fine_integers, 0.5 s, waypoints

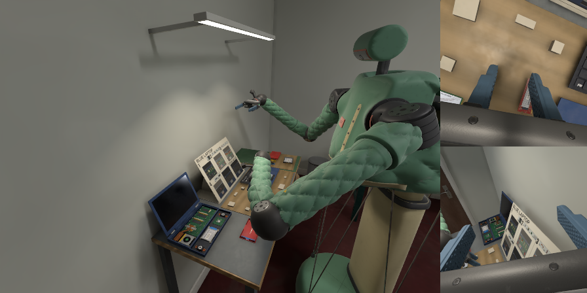R 635 -442 474, 62 77 -14, 78 -63 2, 110. L 588 -75 86, 32 -10 -94, -20 -98 4, 42. Base. Camera 584 939 771, 15 -91 -38, -99 -14 -6
63521,-44236,47398,-18254,-8922,-15966,11000,58802,-7506,8649,30116,-2877,5148,4213,0,0,0

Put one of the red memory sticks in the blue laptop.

63527,-44248,47396,-18254,-8936,-15977,11000,54246,-11739,5708,30221,-4408,4990,4213,10,-6,0
